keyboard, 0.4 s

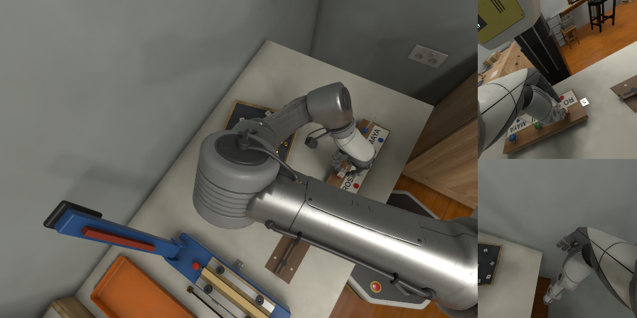R 186 318 533, 0 100 0, -64 0 77, 104, tips 9 -10 133, 25 112 135, 7 113 135, -11 113 131. L 206 690 206, -7 99 -12, -85 0 53, 7, tips 16 -34 134, 17 -65 136, 7 -49 70, -11 -45 62. Camera 778, -12 93 34, 99 13 0

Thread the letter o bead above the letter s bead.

R> s1 L> f1 s1 z8 thumb -1 6 0 index -1 -7 0 middle 0 1 4 ring 0 0 5
